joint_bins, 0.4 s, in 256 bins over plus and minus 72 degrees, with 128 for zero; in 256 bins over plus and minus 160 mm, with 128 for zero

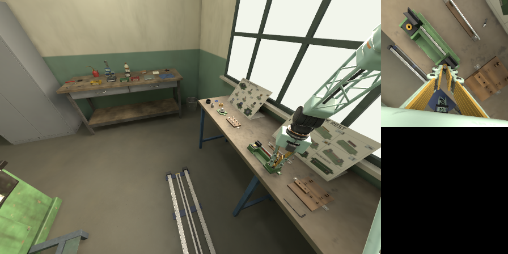R joints -3 36 117 1 27 4, 703 35 78, 0 1 -100, -3 -100 -1, 13. Torso joints 147. Base. Camera 54 252 728, 68 38 -63, 49 -87 0

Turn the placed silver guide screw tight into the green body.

127 128 128 126 129 138 0 128 128 128 128
